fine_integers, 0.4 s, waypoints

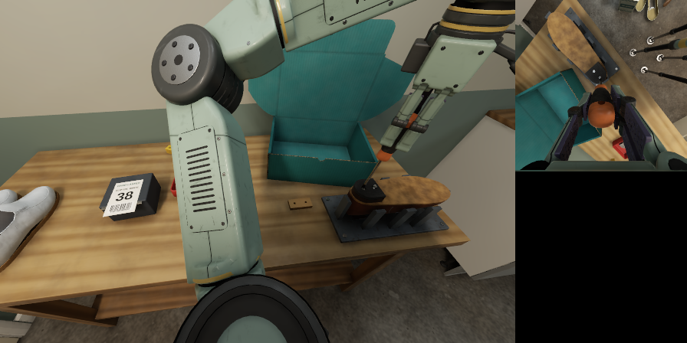R 501 -281 306, 3 -2 -100, -78 62 -4, 31. Base. Head -4 46. Camera 236 -5 499, 69 -5 -72, -7 -100 0
50112,-28114,30560,-13613,28148,-526,3088,0,0,0,-677,8040

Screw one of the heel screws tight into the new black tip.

50205,-28326,30561,-24009,20316,-477,2163,-8,12,1,-705,8022
